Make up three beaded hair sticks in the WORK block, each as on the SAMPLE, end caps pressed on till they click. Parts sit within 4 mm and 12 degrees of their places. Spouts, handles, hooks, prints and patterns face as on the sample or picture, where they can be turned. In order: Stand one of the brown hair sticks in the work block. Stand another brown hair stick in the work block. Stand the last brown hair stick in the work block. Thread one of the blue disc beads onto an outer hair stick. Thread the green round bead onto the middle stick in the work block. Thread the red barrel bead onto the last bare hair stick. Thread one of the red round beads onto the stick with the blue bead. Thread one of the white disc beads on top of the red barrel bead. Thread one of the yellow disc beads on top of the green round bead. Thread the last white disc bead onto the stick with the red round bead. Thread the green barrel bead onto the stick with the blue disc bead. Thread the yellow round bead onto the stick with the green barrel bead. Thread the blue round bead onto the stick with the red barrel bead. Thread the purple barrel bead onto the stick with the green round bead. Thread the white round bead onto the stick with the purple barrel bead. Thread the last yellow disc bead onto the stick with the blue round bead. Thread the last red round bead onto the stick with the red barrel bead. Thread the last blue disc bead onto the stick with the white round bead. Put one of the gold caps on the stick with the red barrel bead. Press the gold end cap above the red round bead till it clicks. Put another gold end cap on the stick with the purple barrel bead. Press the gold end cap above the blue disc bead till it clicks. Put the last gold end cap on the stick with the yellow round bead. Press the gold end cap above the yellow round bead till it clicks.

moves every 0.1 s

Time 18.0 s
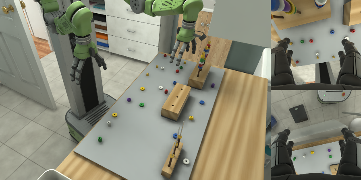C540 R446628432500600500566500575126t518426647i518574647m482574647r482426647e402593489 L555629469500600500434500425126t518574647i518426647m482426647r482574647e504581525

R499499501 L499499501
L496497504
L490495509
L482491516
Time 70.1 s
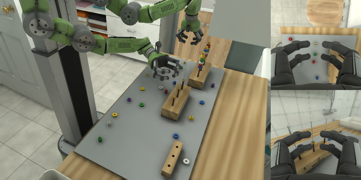C540 R533622420546509412411500454022t518480631i518519631m482519630r482481631e440594445 L568625502514596526589500454026t518521631i518479631m482479631r482521631e491591510

R467472476514507507500
R470471476515508507500
R475471471516508507500
R480473465516508506500
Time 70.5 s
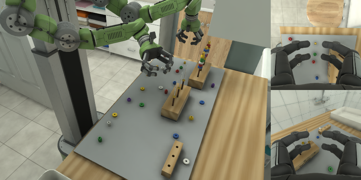C540 R522611409535535413407500463028t518478631i518522631m482522630r482478631e428588438 L569626502514596526589500454026t518521631i518479631m482479631r482521631e491591510

R489478460516508506500
R499484455516508506500e512493494
R509492454516508505500e526496494
R517497456516508504500e535493491
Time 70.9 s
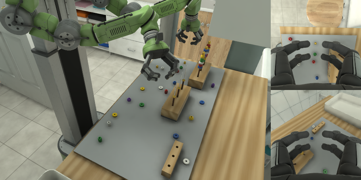C540 R523606390521558421404500474028t518478631i518522631m482522630r482478631e432585434 L569625502514596526589500453026t518521631i518479631m482479631r482521631e491591510

R521502457516507504500e540488487
R522507459517507503500e542486482
R521516462517507503500e540487479
R519524465517506502500e537490476 Le501499500
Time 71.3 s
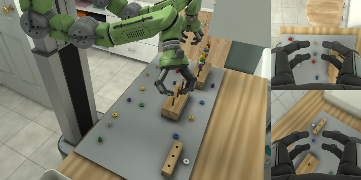C540 R532612373509577436401499484028t518478631i518522631m482522630r482478631e449579427 L569626502514596526589500454026t518521631i518479631m482479631r482521631e491591510

R514533472517506501500
R509540479517507501500
R505546488517507501500
R501548494518506500500
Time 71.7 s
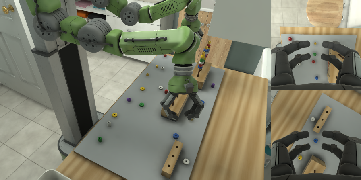C540 R536630365502590457400499495028t518478631i518522631m482522630r482478631e461578418 L569626502514596526589500454026t518521631i518479631m482479631r482521631e491591510

R499549498517506500500
R498547500516507500500
R498538501513505499500
R498527501510503499500
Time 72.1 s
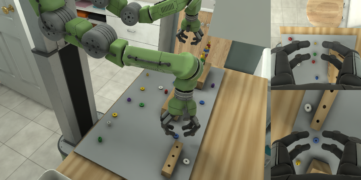C540 R536649365499598478400499503028t518478631i518522631m482522630r482478631e466579411 L569626502514596526589500454026t518521631i518479631m482479631r482521631e491591510

R497514501505502499500
hold
hold
R499499501
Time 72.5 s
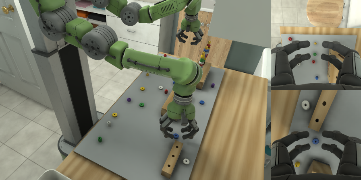C540 R535651365499598480400500504028t518478631i518522631m482522630r482478631e466580409 L569625502514596526589500454026t518521631i518479631m482479631r482521631e491591510

hold
hold
R500500501
R500500501
hold
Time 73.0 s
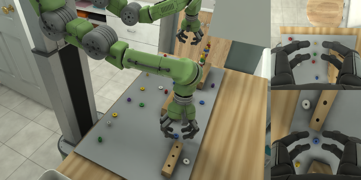C540 R536651365499598480400500504028t518478631i518522631m482522630r482478631e466580409 L569626502514596526589500454026t518521631i518479631m482479631r482521631e491591510

hold
R499505500
R499512500501500500500
R499515500
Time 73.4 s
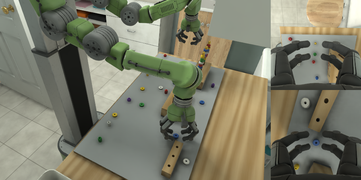C540 R536655365499598481400500504028t518478631i518522631m482522630r482478631e467580409 L569626502514596526589500454026t518521631i518479631m482479631r482521631e491591510

R499514500
R498512500
R498510500
hold
